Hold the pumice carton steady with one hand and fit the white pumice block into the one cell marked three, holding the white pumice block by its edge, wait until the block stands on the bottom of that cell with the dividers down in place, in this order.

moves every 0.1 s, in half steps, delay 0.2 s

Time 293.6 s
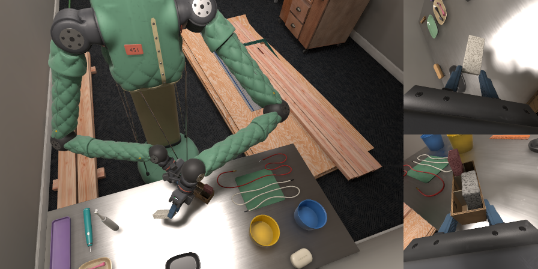C556 R491762353570553452443500418053e331746410 L474736315463578450547562563039e589705425

L520472521480528479500
L519470522480528481500
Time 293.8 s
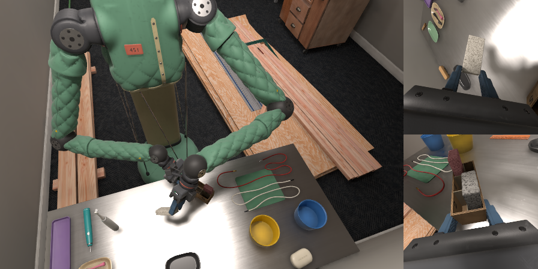C556 R491762353570553452443500418053e331746410 L476733317463577449557563553039e593701426

L521470522482528480500
L519472522482526480500
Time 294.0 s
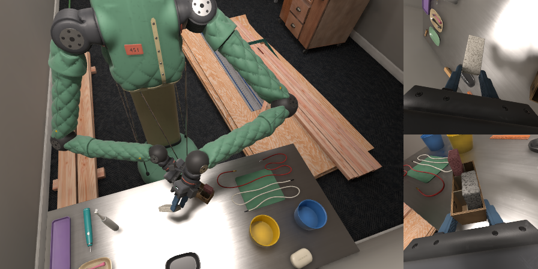C556 R491762353570553452443500418053e331746410 L478730319463576447567561542039e597697427

L520474523482526480500
L521474525480526481500
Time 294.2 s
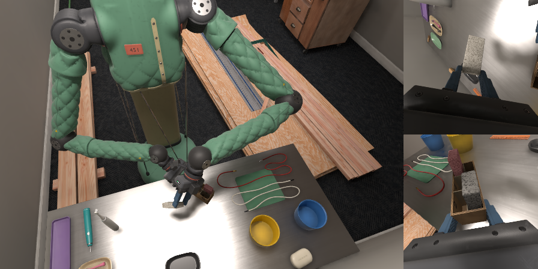C556 R491762353570553452443500418053e331746410 L481727322464575445575559531039e600693428

L522474527480528481500
L520478528482528480500
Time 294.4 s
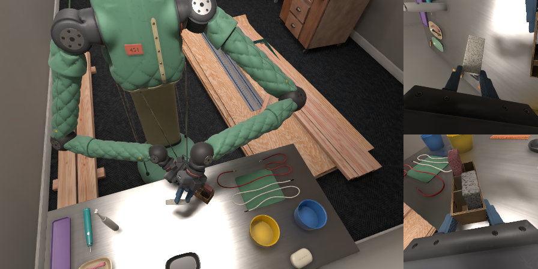C556 R491762353570553452443500418053e331746410 L483725324464574443581555519039e603689430

L520476528480528481500
L520480528480528481500
